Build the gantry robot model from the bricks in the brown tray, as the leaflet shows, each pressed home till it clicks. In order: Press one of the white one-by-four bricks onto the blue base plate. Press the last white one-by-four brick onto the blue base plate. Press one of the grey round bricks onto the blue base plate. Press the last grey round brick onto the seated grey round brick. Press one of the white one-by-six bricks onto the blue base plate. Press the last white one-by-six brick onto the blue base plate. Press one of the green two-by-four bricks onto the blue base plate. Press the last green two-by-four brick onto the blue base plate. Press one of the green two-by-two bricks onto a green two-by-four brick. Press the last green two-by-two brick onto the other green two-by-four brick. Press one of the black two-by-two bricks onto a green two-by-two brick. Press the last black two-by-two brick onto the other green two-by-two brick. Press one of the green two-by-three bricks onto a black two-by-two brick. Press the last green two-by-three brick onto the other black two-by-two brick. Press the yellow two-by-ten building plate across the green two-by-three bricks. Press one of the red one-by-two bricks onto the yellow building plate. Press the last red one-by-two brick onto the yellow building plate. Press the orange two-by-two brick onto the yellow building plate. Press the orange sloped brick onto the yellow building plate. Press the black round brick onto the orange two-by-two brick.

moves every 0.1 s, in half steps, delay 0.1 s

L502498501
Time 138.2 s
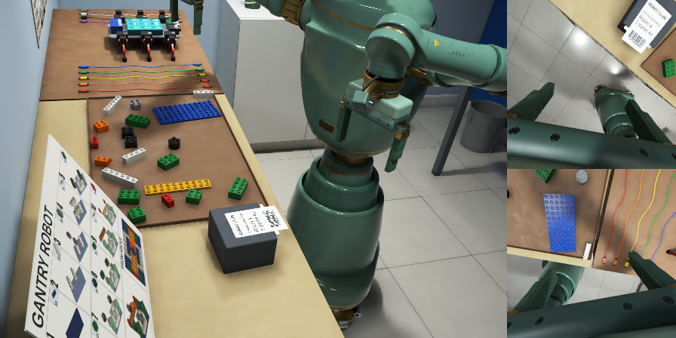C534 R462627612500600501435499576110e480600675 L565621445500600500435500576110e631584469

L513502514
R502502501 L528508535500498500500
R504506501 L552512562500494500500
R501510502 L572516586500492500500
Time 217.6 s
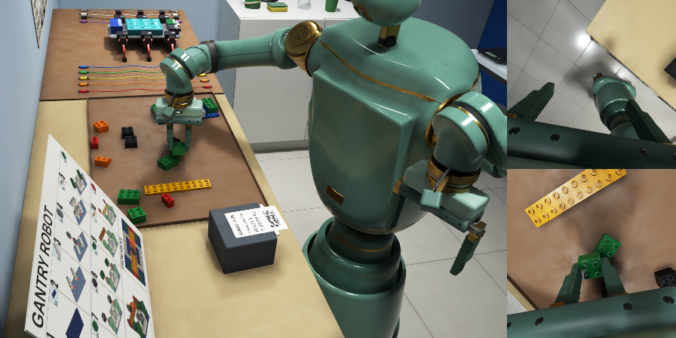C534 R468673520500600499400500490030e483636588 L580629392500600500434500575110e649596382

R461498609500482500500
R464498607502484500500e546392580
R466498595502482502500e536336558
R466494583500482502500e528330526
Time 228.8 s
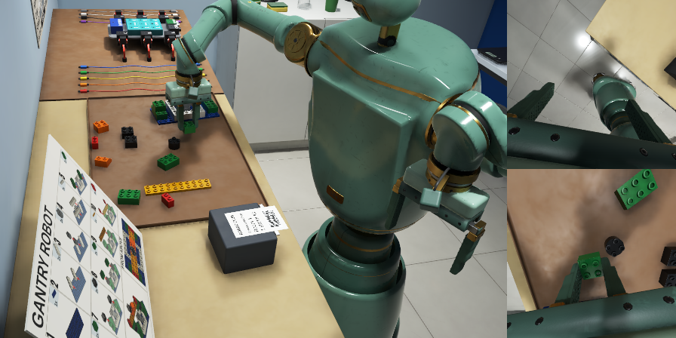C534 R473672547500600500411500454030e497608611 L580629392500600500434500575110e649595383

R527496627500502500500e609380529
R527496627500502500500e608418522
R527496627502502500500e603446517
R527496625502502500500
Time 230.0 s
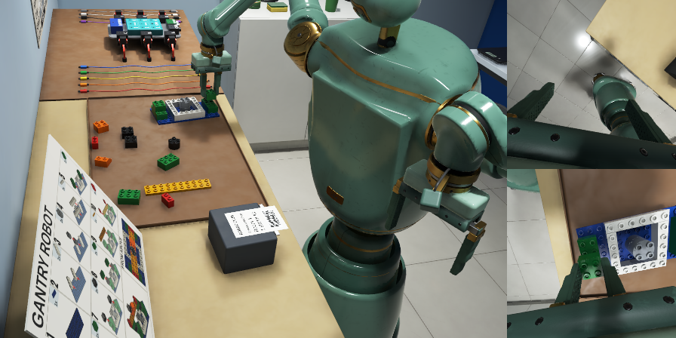C534 R484671594500600500410500456030e537575620 L580629392500600500434500575110e649596382

R503512494
R503512496498502498500
R502508498
R500506500500500500500
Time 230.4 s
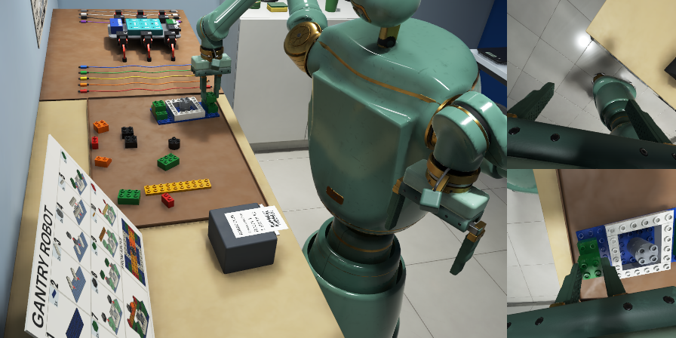C534 R484674593501600500410501457030e535576620 L580629392500600500434500575110e649596382

R500508500
R500510500
R500510500
R500518500
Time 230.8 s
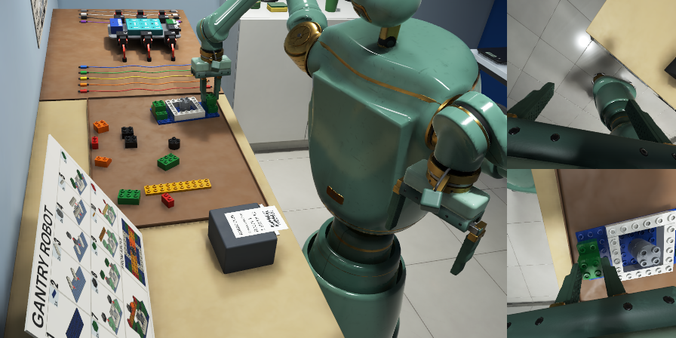C534 R484675593501600500410501457030e534577620 L580629392500600500434500575110e649596382

R500522500
R500520500
R500518500
R500512500
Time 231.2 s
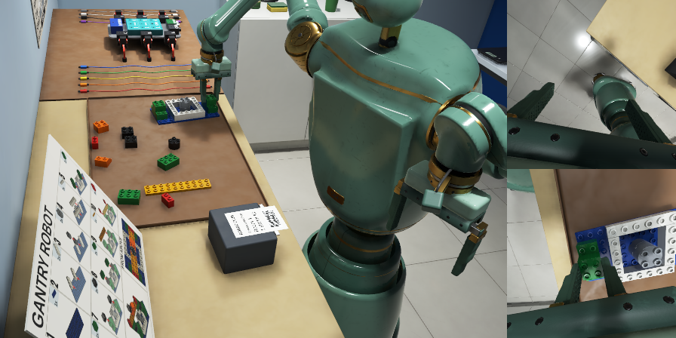C534 R484676593501600500410501457031e533577620 L581629391500600500434500575110e649596382

R500504500
hold
hold
hold
R500500500500500500500
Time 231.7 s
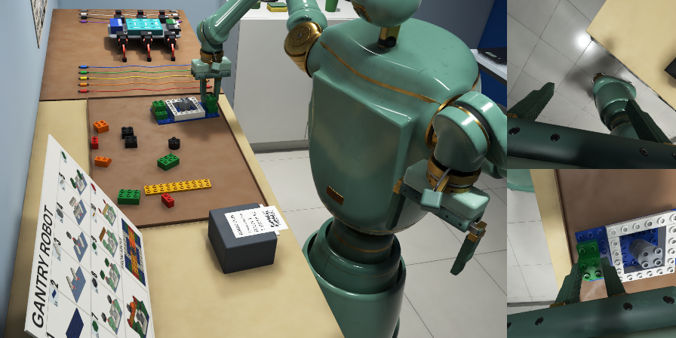C534 R484676593501600500410501457030e534577620 L580629392500600500434500575110e649596382

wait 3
R500500500500500500515
R500500500500500500508
hold
hold
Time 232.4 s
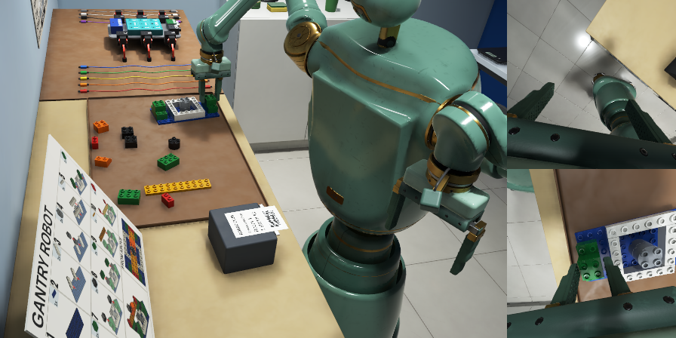C534 R484676593501600500410501457039e534577620 L580629392500600500434500575110e649596382

R502488500
R502464502
R494452497498500500500
R479472480498502500500
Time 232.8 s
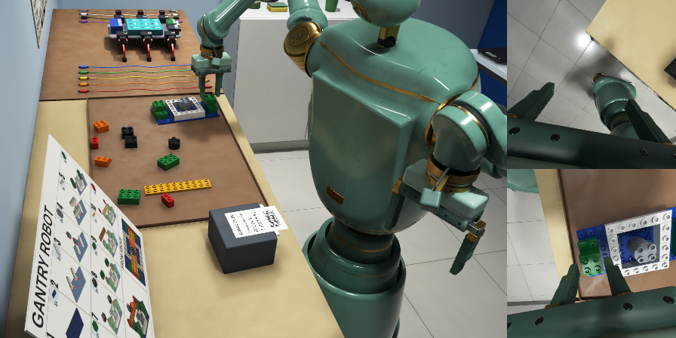C534 R484671593501600500410501457038e536575620 L580629392500600500434501575110e649596382

R458492462500504500509
R435502443500506498500
R423502433500508500500
R418500428500508502500
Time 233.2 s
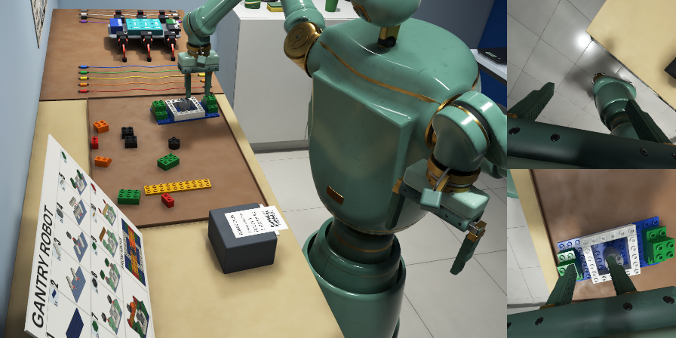C534 R473669584502600500408501460047e527576618 L580629392500600500434501575110e649596382

R418500426498508502500e413562486
R416500425498508500500e414580484
R416504427500508502500e417598478
R416510425500510502500e420644473
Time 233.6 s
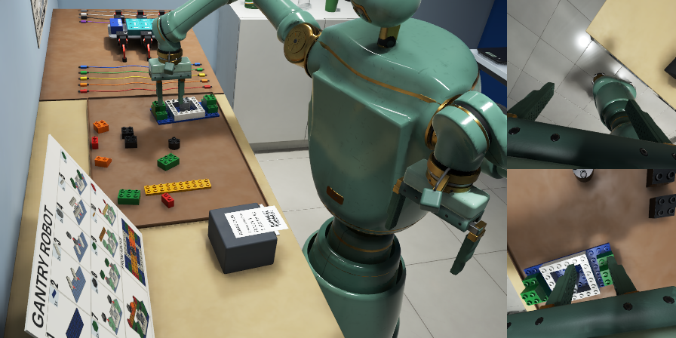C534 R455669568502600500406502465047e507589614 L580629392500600500434501575110e649596382

R416514427500510502500e425684453
R416518429500510502500e429676422
R423518433502508502500
R441514444
